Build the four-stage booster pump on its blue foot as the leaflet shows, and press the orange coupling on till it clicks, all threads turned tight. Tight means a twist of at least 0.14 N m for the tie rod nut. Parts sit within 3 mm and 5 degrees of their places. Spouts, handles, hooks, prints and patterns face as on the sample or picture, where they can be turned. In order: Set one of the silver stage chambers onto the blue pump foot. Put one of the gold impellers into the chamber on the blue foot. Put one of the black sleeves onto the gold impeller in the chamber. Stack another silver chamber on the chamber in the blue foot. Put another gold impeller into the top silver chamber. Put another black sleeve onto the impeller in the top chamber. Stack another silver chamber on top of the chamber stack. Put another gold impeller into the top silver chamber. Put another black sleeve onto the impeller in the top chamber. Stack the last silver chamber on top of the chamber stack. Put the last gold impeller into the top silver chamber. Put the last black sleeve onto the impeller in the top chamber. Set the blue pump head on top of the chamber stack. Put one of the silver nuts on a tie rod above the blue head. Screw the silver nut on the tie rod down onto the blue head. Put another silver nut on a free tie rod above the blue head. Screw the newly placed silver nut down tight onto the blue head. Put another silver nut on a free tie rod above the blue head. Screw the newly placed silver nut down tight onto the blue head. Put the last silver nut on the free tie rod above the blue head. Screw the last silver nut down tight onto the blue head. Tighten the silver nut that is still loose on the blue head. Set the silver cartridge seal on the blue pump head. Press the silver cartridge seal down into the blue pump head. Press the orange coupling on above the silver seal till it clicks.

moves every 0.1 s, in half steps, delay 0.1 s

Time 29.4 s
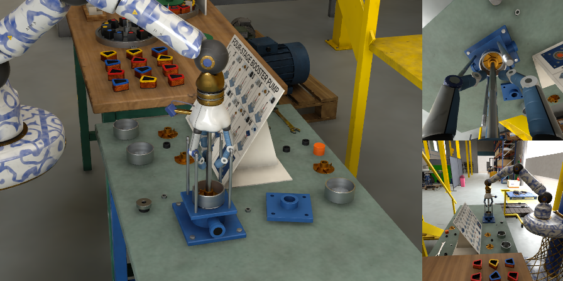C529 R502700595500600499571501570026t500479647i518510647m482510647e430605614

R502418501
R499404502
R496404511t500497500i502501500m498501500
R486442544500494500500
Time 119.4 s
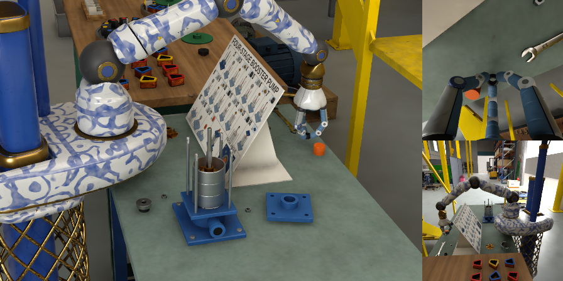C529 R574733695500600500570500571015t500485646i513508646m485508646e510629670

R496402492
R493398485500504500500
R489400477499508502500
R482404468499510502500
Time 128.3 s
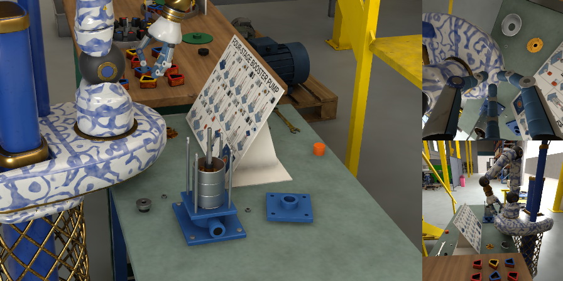C529 R464682685464593489592537513019t500482647i516509647m485509647e436577645

R463542584504490512500
R468556576505492510500
R472566564505494510500
R480576548504496508500
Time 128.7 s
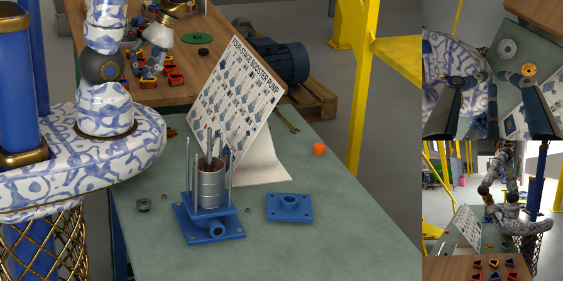C529 R456692702457590487587544520019t500482647i516509647m485509647e453580656

R485584535505498504500
R491588520504498501500
R494586511
R497580503502500501500
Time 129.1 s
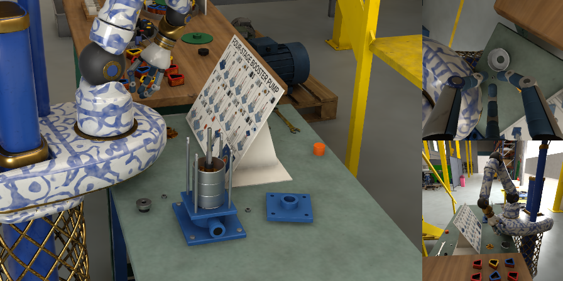C529 R453711709455588487585547523019t500482647i516509647m485509647e469588669

R498568499
R500548500
R500530500
R500514500
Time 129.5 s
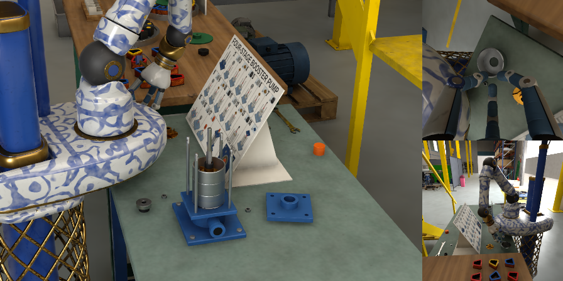C529 R453724709454588488585547523019t500482647i516509647m485509647e478597678

hold
hold
hold
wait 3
R501514504
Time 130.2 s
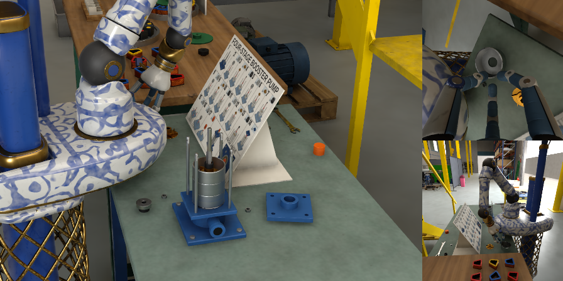C529 R453725709455588488585547523019t500482647i516509647m485509647e479598679

R501530509
R501540509
R502542505
R499536502
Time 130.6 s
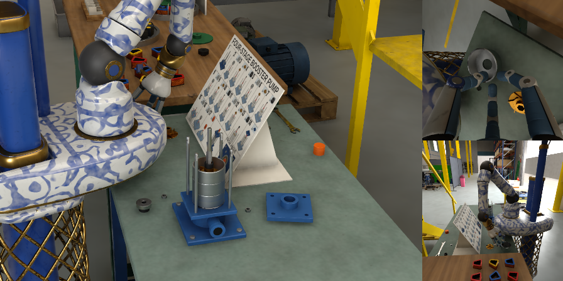C529 R453732711454588488585547523019t500482647i516509647m485509647e482602683

R500528500
R500514500
R500504500
R500500500
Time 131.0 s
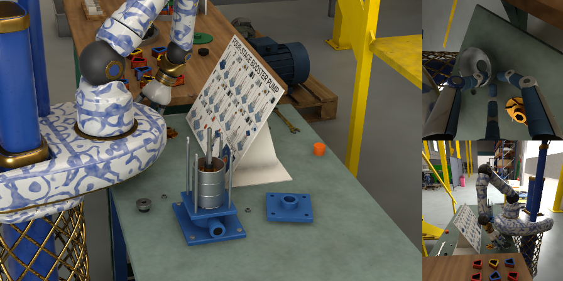C529 R453737711455588488585547523019t500482647i516509647m485509647e485607686

hold
Rt500503500i498499500m503499500
Rt500505500i496498500m505497500
Rt500505500
Rt500503500i496498500m505497500
Rt500499500i496497500m505497500
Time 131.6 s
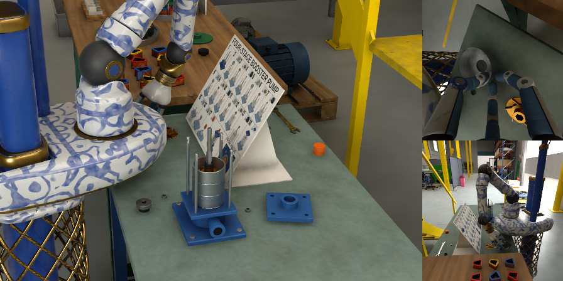C529 R453737711455588488585547523012t500486647i512507647m489506647e485607686

Ri496497500m505497500
Ri495497500m505497500
Ri495498500m501500499
Rt500503499i498499499m503498498
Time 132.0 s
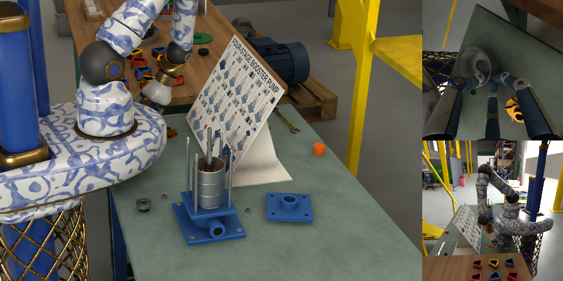C529 R454737711455588488585547523006t500484647i508504647m493504648e485607686

Rt500507497i494497496m508495495
Rt500511495i490494492m512493492
Rt500509496i491495494m511493493
R500498500
R500484500
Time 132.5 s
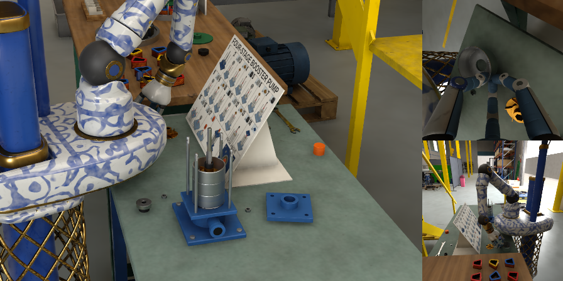C529 R453737711455588488585547523003t500486647i506504645m494503646e485607686

R500468500
R500442500i491494495m511493494
R501420498t500510495i491494494m512493493e468446452
R501404498t500511494i489493493m513492492e459440443
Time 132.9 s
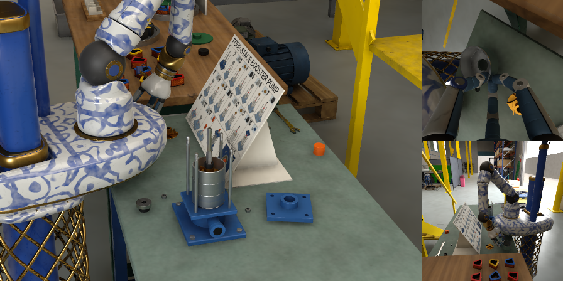C529 R453730711455589488586546523003t500485647i506504646m494504646e481602682

R502396501t500512494i488493492m514492491
R500394500
R500394500
R503394497
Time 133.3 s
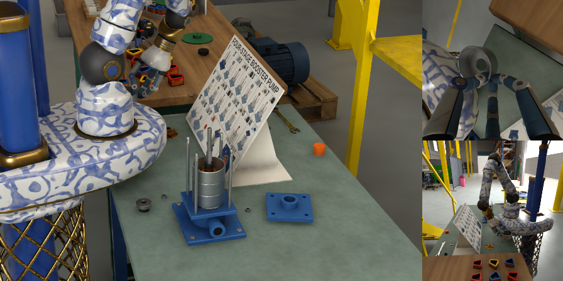C529 R454708711456589489586546523002t500486647i506504646m495504646e469588669

R505398491
R512402479
R519408464
R530424445
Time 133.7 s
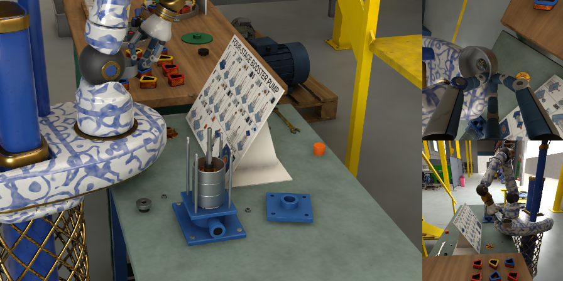C529 R455685708456589489586546523002t500486647i506504646m495504646e454580657

R538438429
R544460418
R548476413
R550488410497500503500
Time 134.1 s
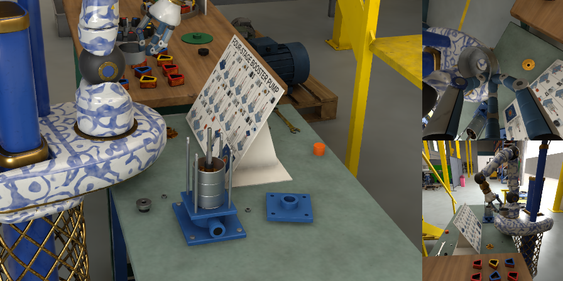C529 R462672694455589489586546523002t500486647i506504646m495504646e442577648

R550496408
R550498408
R549498407497498501500
R551498406
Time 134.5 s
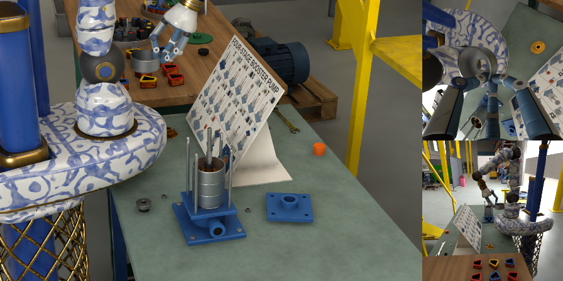C529 R473670674454588489585547522002t500486647i506504646m495504646e439577645

R551498406
R551498406
R551498406497498501500
R551500406
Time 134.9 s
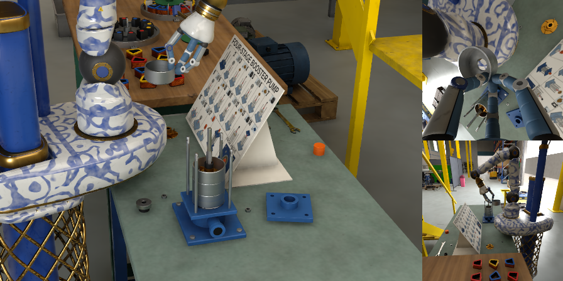C529 R484669653454588489585547522002t500486647i506504646m495504646e442577644

R553500406
R551498406497500501500
R551498406
R552498404497498501500
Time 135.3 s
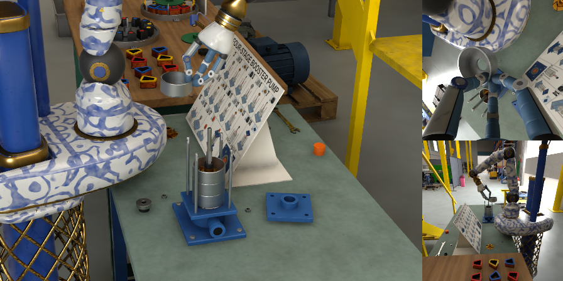C529 R495668633453588489585548522002t500486647i506504646m495504646e451578642

R552498404
R551498406
R548500409
R541502421
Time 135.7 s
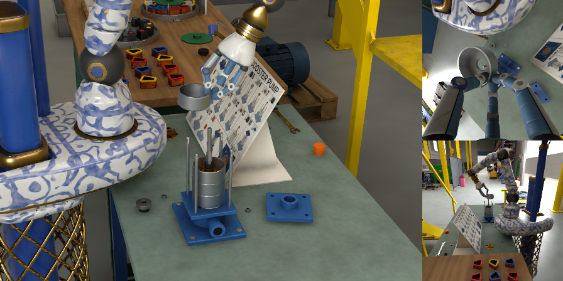C529 R506667613453587488585549522002t500486647i506504646m495504646e462581638

R534506436497500501500
R521514459
R511518481e518510485
R505512493
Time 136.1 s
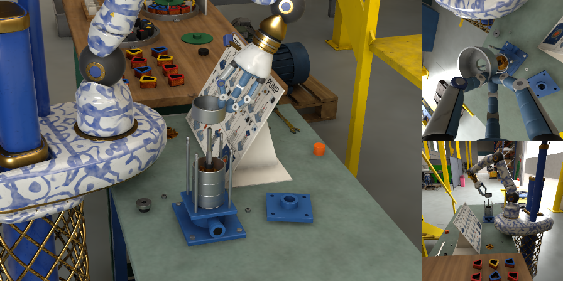C529 R512669599452587488584549522002t500487647i506504646m495504646e471585634

R501504498
hold
hold
hold
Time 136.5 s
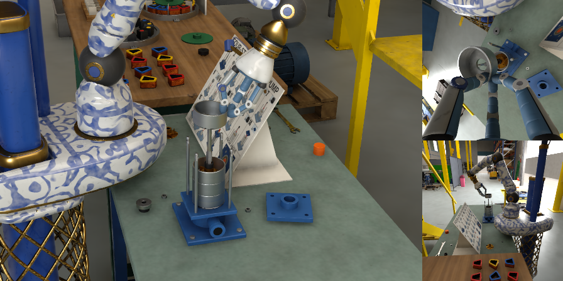C529 R513670598453587487584549522002t500487647i506504646m495504646e472585633

hold
R500498500499500502500
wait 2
R500502500499498497500
R500508500498498493500
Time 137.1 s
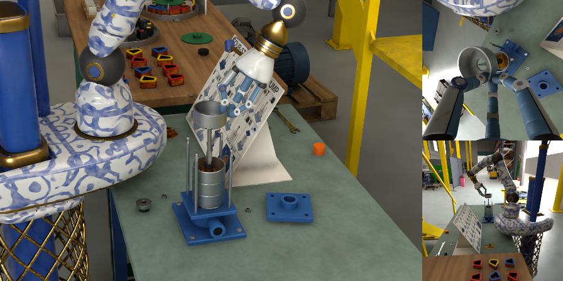C529 R513671598453587487584549522002t500487647i506504646m495504646e472585633

R498522499499498491500
R498538499499498491500
R498554499499500491500
R498564499500500494500
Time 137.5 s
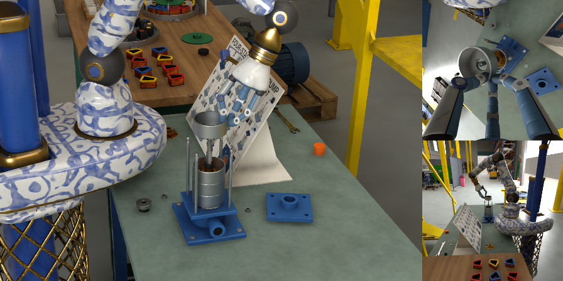C529 R513678598459590485587543523002t500486647i506504646m495504646e471584633

R500562500501500496500
R500550500501500496500
R500534500
R497520501
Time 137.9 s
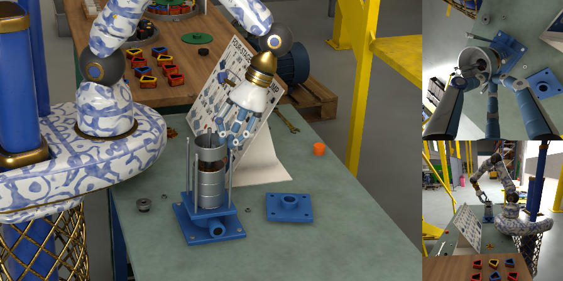C529 R513691598462592486589540523002t500486647i506504646m495504646e474586632

R500508500
R500500500500500500500
hold
hold
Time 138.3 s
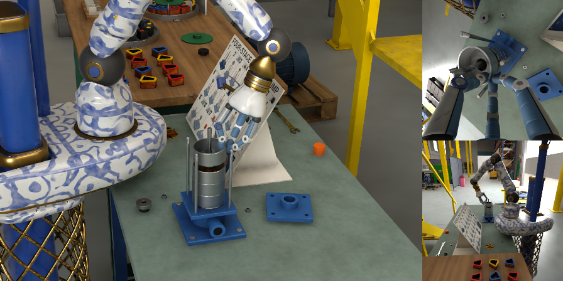C529 R513693598463592486589539523002t500487647i506504646m495504646e476587632

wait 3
R502506501
R502512501502500501500
R502512501
R500510500
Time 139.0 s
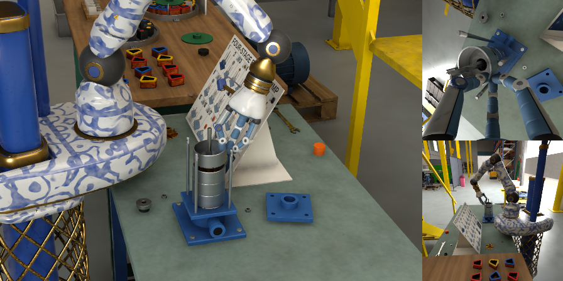C529 R513694598463592487589539523002t500487647i506504646m495504646e476587631

R496506501
R494502500
R496500499499500502500
R500502500499500504500
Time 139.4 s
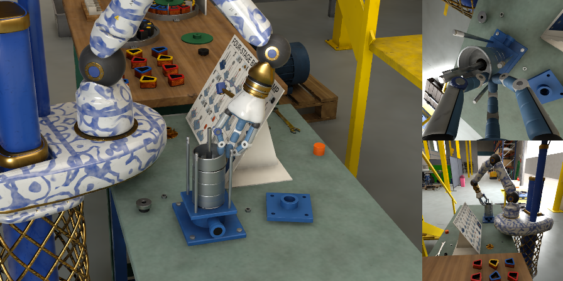C529 R512696598463592487589539524002t500487647i506504646m495504646e477588631

R504506501497500508500
R506508502497500509500t500508496i491494494m510494493
Rt500503499i497498498m504498498
R504502501t500499500i500501500m500501500
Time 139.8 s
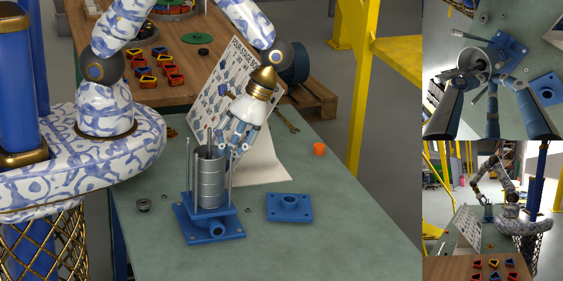C529 R513697598459590486587543523002t500486647i506503646m495503646e480590631

Ri501501500m499501500
Rt500499499i501502500m498502500
R500500500t500498500i502502500m498502500
Rt500498499
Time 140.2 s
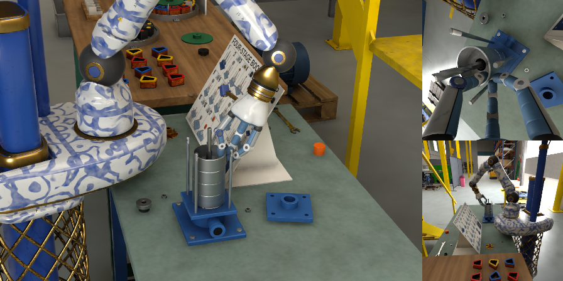C529 R513698598458590486587544523007t500483647i508505646m493504647e481590631

hold
Rt500500499i503502500m497502500
Rt500502500m495502500
Rt500503500
hold
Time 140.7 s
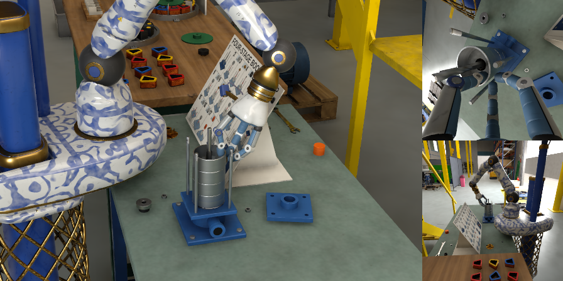C529 R513698598458590486587544523013t500483646i511507646m489507646e481590631

Rt500502500
R500496500t500502500
R500484500i501500501
R500468500t500502500
R500444500
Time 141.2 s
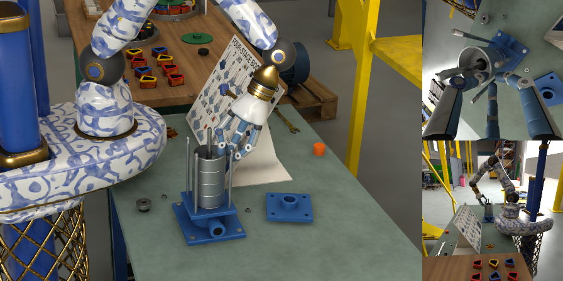C529 R513696598458590486587544523014t500484647i512507646m487507647e480589631

R502422501
R502408507502498501500
R501412520503496499500t500497500i502501500m498501500
R504454553505492498500t500492500i506504500m493504500
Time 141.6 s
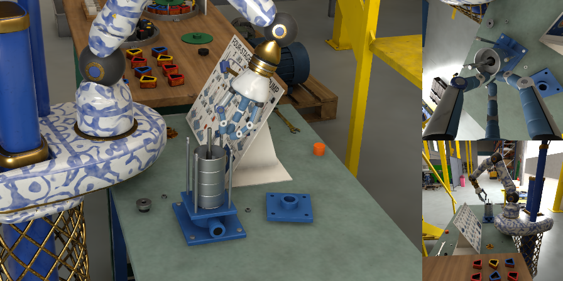C529 R513681599459590486587543524013t500486647i513507647m487507647e472585633

R508504584508488495500t500491500i508505500m492504500
R512530596509486493500i506504500
R510536597509484493500m497502500
R508538596511484493500
